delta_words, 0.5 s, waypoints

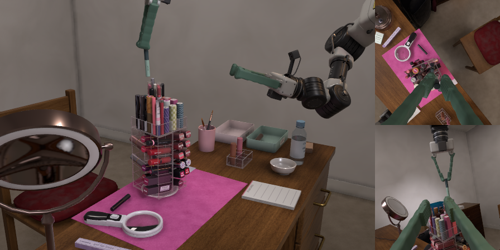R 144 235 1132, -93 -29 -21, -22 0 98, 26. L -117 157 1113, -22 97 -7, -22 2 97, 10. Camera 580, 0 33 94, 100 -1 0

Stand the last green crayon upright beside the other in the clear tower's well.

R up 1 L left 8 down 70 near 1 tipnear 1 close 10
